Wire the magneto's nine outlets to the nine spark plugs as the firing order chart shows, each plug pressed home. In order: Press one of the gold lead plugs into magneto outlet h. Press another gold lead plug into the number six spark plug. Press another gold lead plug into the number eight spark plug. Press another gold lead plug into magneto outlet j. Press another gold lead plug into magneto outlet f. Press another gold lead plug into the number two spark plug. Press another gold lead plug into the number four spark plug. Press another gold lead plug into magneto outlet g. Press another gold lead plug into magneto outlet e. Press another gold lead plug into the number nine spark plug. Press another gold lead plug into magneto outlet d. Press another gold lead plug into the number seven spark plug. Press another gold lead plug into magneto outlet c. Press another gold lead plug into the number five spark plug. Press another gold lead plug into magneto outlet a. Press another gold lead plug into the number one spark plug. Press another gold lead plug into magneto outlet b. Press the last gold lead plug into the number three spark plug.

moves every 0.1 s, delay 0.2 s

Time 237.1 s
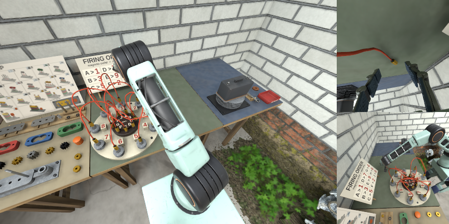C550 R476634431557569544438501579070e475545332

R509503499501483501500
R510507501500483501500
R510511505499487500500
R510513508499492500500
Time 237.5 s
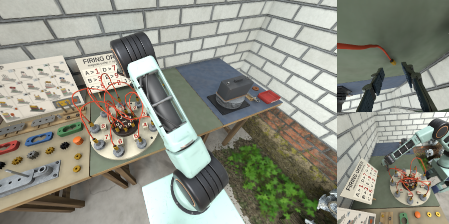C550 R479635431547569555424499565037e479536328

R509513510500496500500
R508511509
R506510509
R505509508
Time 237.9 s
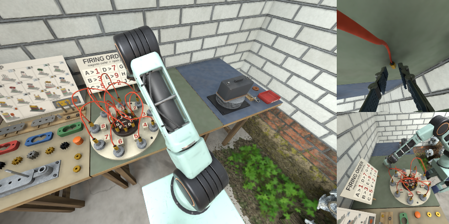C550 R483640435540569560418499557032e481538330

R504508506
R502506504
R501503502
R501503500500500500468
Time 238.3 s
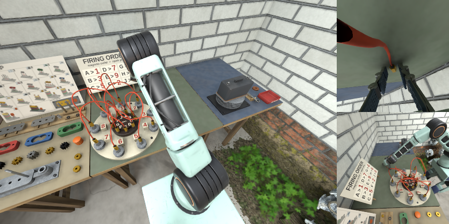C550 R485644438540569560418499557032e480541332

hold
hold
hold
R499502501
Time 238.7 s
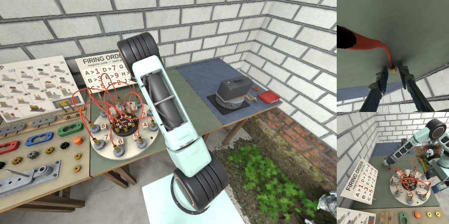C550 R486644438541569560418500557020e480541332

hold
hold
hold
hold
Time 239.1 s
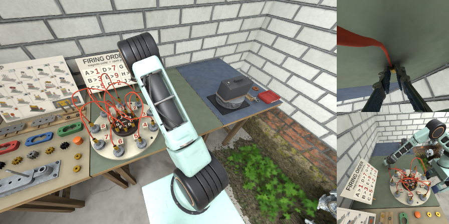C550 R486644438541569560418500557016e480541332

hold
R500491497498501501500
R500480493497502503500
R501473485493505506500
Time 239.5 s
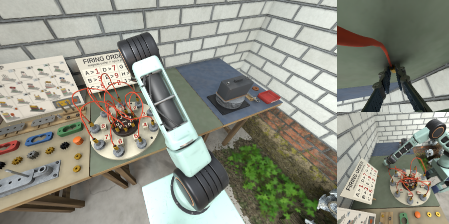C550 R486643438541570559418500557016e481540332

R500475476488507509500
R499477468484508512500
R499478462482510515500
R498480460481510517500
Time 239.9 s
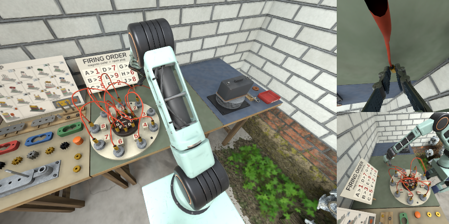C550 R486632428536583544423499564016e493530329

R497483459481510518500
R497486459481510519500
R497487460481509521500
R497488461482509522500
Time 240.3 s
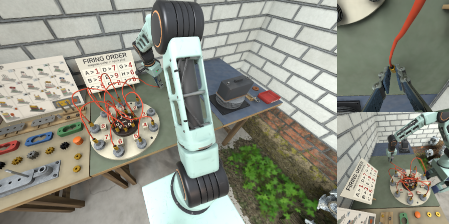C550 R484624410516598515434499575016e507523326

R496489462483510522500
R495490462483510523500
R495491463484509523500
R495493465485508523500
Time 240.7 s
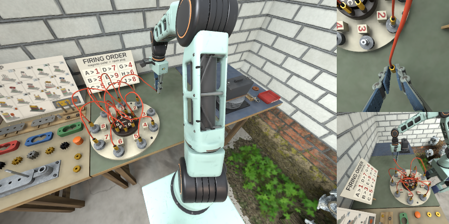C550 R483619394483598491446499584016e520519322

R494495467487508522500
R493498471489507520500
R493501474491506518500
R493505479493505515500
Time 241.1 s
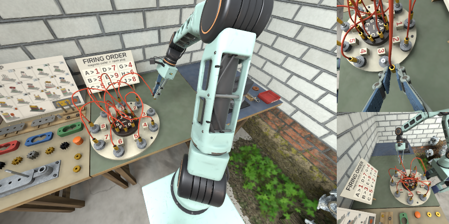C550 R480617380452585478456499590016e530518319

R494508483494504511500
R494510488496502507500
R495511493498501504500
R497507497
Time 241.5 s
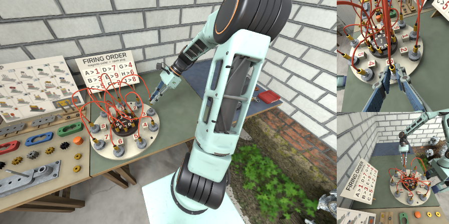C550 R477620372436573474462499592016e536519320

R499502499
hold
hold
hold
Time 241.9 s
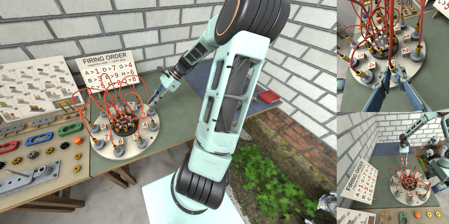C550 R477622371435572474462499593016e536520320

R500503500
R500506500
R500507500
R500506500
R500507500
R501509500500500499500
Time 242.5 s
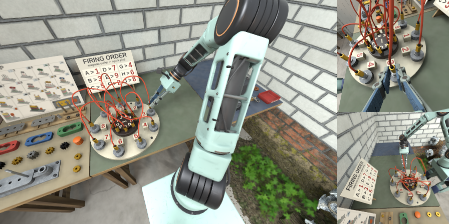C550 R477624371435572474462499593016e537521322

R501512501500500498500
R501515500501500497500
R501518500501500496500
R501519500
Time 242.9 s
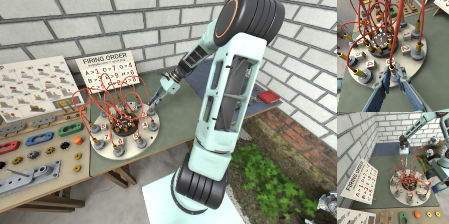C550 R476626372435571474462500592016e537522324

R501519500501500495500
hold
hold
hold
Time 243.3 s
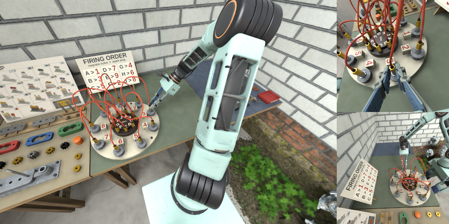C550 R476627372435572474462499592016e537522324

R501507500500500498500
R501500501499500499500
R500498500
R500498500500500500500
hold
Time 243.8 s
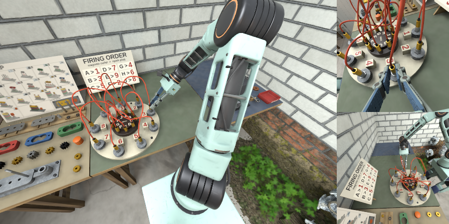C550 R477627371436572473462500592016e537522323

hold
R500500500500500500500
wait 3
R500500500500500500510
R500500500500500500508
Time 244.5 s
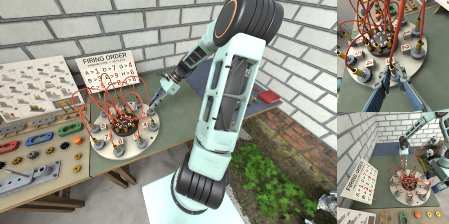C550 R477627371436572473462500592016e537522323

hold
hold
R503497501
R510490504
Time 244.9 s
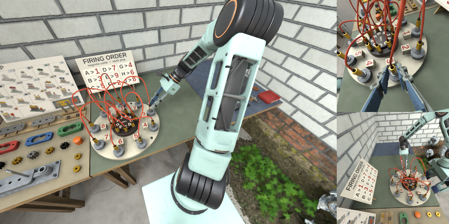C550 R477627371436572473462500592024e537522323

R517481508
R523472511
R526467512
R526467512
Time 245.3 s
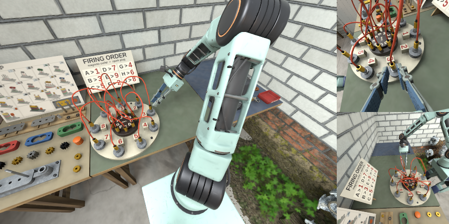C550 R483619374436572474462500593024e538520320

R524470511
R522476509
R519482506500500500536
R516488505
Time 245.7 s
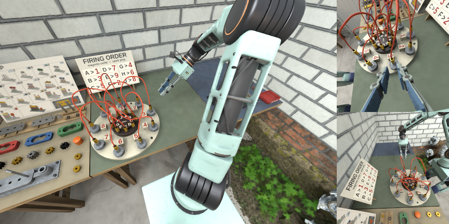C550 R494606379436572474462500593024e540519318

R511492503
R505497502
hold
hold
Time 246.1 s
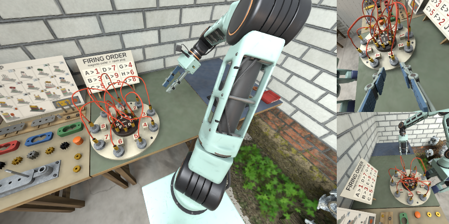C550 R499602381436572474462500593056e541519317

hold
hold
hold
hold
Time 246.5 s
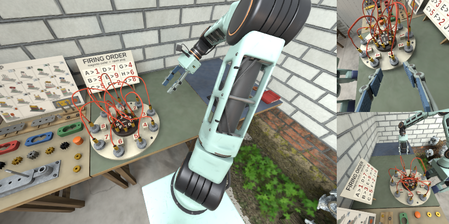C550 R499602381436572474462500593060e542519317

hold
hold
hold
hold
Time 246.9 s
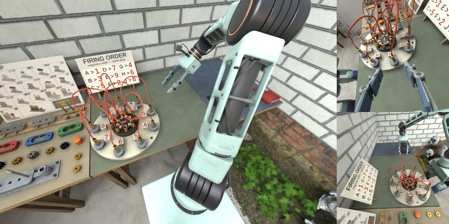C550 R499602381436572474462500593060e542519317

done
